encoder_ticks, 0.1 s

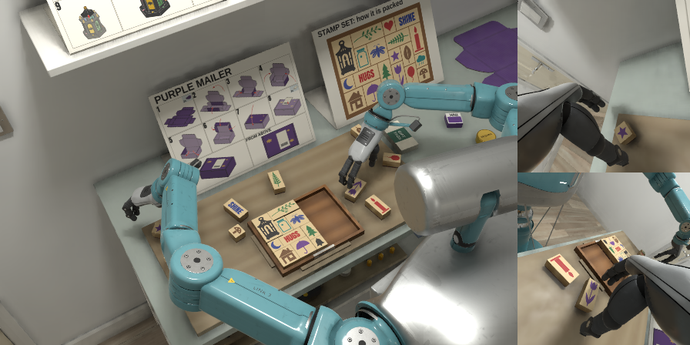R joints 95 50 -87 95 117 -68 -60, 496 -179 83, 0 0 -100, -13 99 0, 81, tips 15 -1 124, 21 95 126, 4 95 126. L joints 108 32 -108 64 65 -69 79, 702 320 94, 0 0 -100, -78 -63 0, 87, tips 15 4 124, 21 -98 125, 4 -98 125. Torso joints 230. Base. Camera -128 547 1182, 55 -36 -76, -60 -80 -5
3127,2621,1062,3124,3380,1280,1367,81,15,-1,124,21,95,126,4,95,126,3279,2413,820,2774,2785,1258,2943,87,15,4,124,21,-98,125,4,-98,125,230,0,0,2048

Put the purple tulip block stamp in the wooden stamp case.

3123,2575,1052,3099,3401,1243,1283,81,15,-1,124,21,95,126,4,96,126,3280,2413,821,2775,2785,1257,2944,87,15,4,125,21,-98,125,4,-98,125,230,0,0,2048
